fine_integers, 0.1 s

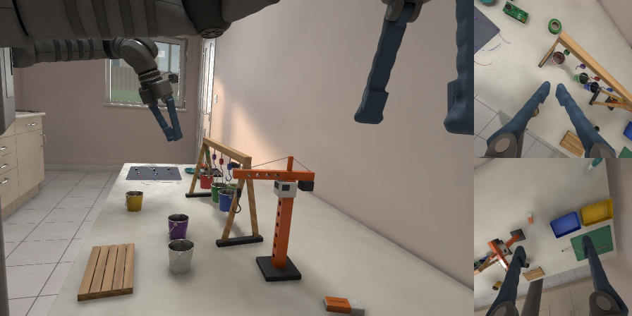R 451 -652 1120, 0 0 -100, -52 -85 0, 124. L 483 -2 1016, 40 -9 -91, 22 -96 19, 14. Camera 151 -777 1114, 59 79 -18, 81 -58 8
45075,-65248,112012,30217,-8554,-10,12400,48263,-204,101640,29086,3905,5960,1350

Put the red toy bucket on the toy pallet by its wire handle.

45075,-65235,112017,30210,-8546,10,12400,49975,-1231,99279,27918,6171,7391,1350
